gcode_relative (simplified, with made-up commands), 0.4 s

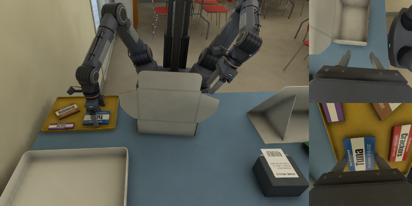R 503 -342 20, 0 1 -100, -98 -17 0, 84. L 420 157 175, 1 -44 -90, -100 -4 0, 60. Base. Camera 1157 -13 665, -77 -8 -63, -11 99 1

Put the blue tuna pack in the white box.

T1 G91 G1 X-4.3 Y14.4 Z81.4 A0.0 B0.0 C9.8 S78.4
